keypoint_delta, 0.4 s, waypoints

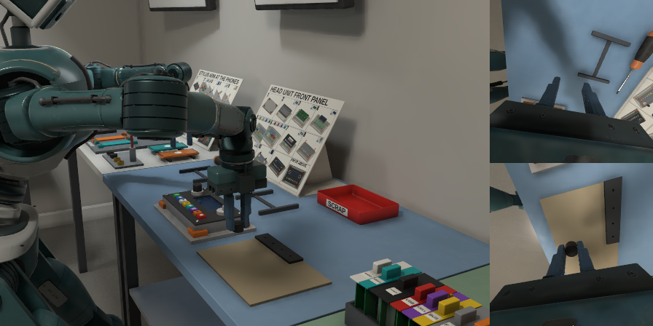R -16 410 997, 0 100 0, 89 0 46, 22. L -193 377 1551, 0 100 1, 87 0 50, 43. Base. Camera 507, 0 27 96, 100 0 0

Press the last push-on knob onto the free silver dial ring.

R476501643520500512480500491 L500500500 B500500500
